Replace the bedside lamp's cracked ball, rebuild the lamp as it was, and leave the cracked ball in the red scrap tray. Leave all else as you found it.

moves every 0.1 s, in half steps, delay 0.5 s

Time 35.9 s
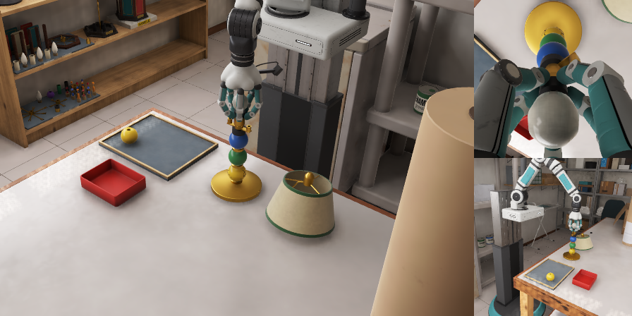C534 R509691581500600500455500411024t500481646i519494646m511516646r489516646l482494646e533557651

R500496504500398500500
R501496506500398500500
R501496506500400500500
R501496506500400500500
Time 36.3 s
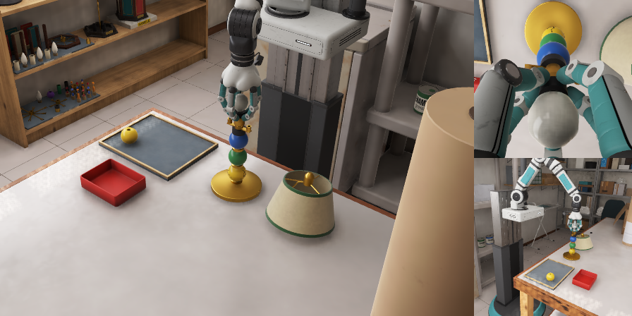C534 R509691581500600500530500405024t500481646i519494646m512516646r489516646l482494646e533557651

R501496506500398500500
R501496506500398500500m486476482r517478482
R499496506500398500500
R499496506500398500500
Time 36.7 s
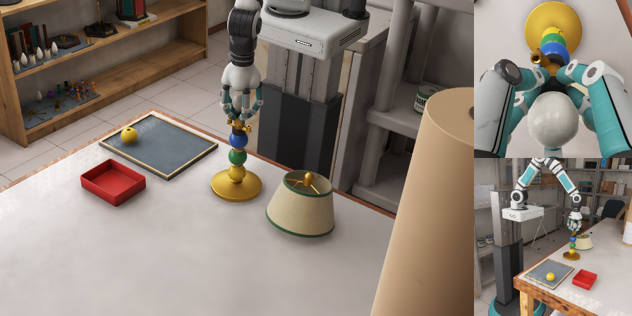C534 R509691581500600500588500453024t500480646i519494646m512516646r489516646l482494646e533556651

R499496506500400500500
R499496506500414500500
R498496504500436500500t500518490i475507484m488479485r514481485l525507484
R498496504500462500500t500508497i489503495m495491495r506492495l511503495
